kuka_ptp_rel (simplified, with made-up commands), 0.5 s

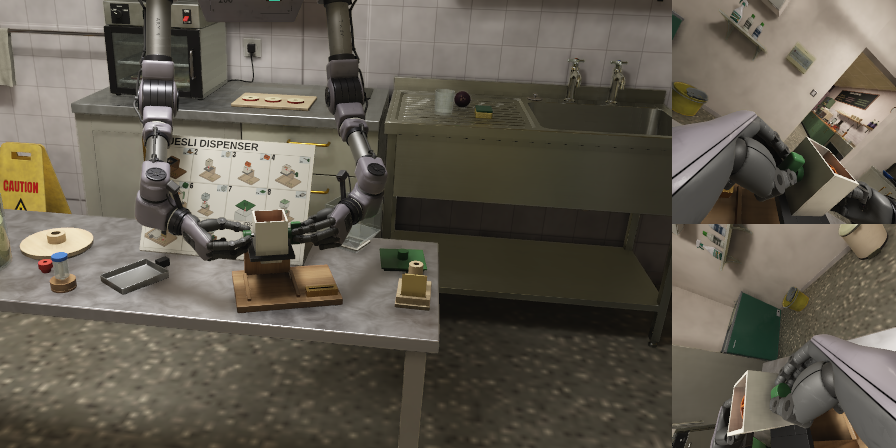R joints 15 4 56 84 -56 14, 523 -73 153, 0 100 0, 87 0 -50, 14, tips 16 31 124, 22 59 125, 5 60 125, -12 43 56, -28 40 51. L joints 14 2 55 99 -50 -32, 525 44 154, 6 -97 -23, -100 -4 -7, 7, tips 15 -34 124, 21 -57 126, 5 -56 125, -12 -43 56, -28 -40 50. Torso joints 657. Base. Camera 1879 -192 756, -90 21 -39, 22 97 3

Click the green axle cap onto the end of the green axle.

R: PTP_REL {A1 -0.16, A2 -1.55, A3 0.29, A4 -1.45, A5 0.84, A6 0.28}
R: GRIP(0.3)
R: SET_thumb({thumb_x -0.3, thumb_y 7.2, thumb_z -4.5})
R: SET_index({index_x 0.0, index_y -2.7, index_z -1.6})
R: SET_middle({middle_x 0.0, middle_y -3.2, middle_z -2.1})
L: PTP_REL {A1 -0.22, A2 -1.11, A3 0.48, A4 -1.06, A5 0.67, A6 0.23}
L: GRIP(0.0)
